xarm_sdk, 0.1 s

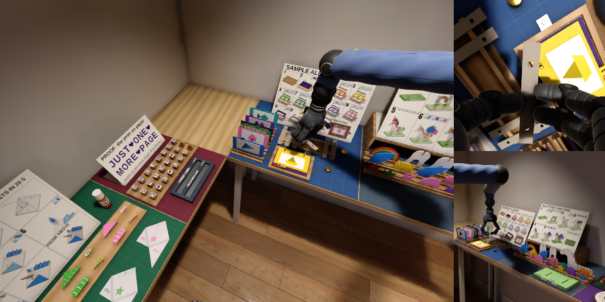R 852 -288 876, 1 0 -100, -60 80 0, 12, tips 0 -19 158, 15 16 160, -15 16 160. Base. Camera 136 1 1588, 65 6 -75, 9 -100 0
arm.set_servo_cartesian([851.8, -287.6, 876.4, -179.9, 0.4, -143.2])
arm.set_gripper_position(69)
arm.move_thumb(0.0, -19.2, 158.1)
arm.move_index(15.2, 15.6, 160.2)
arm.move_middle(-15.2, 15.7, 160.2)
base.move(0.0, 0.0, 0.0)

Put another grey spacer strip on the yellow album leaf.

arm.set_servo_cartesian([828.0, -259.5, 872.9, -180.0, 0.4, -126.2])
arm.set_gripper_position(0)
arm.move_thumb(0.0, -16.4, 156.6)
arm.move_index(15.2, 13.0, 159.2)
arm.move_middle(-15.2, 13.1, 159.2)
